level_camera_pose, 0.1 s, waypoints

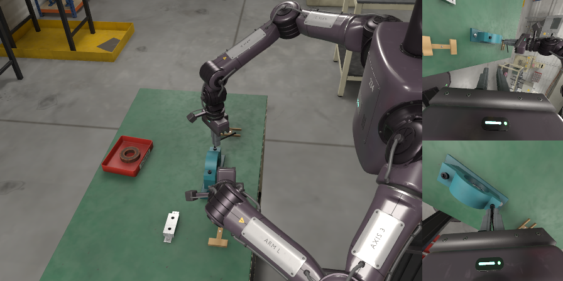R -20 957 1091, 0 100 0, -52 0 85, 5. L 11 834 778, 3 58 81, 5 -81 58, 18. Base. Camera 1076, -3 66 75, 100 4 0
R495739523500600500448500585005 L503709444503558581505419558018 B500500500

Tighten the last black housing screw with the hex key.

R495740523500600500472500596000 L503708444
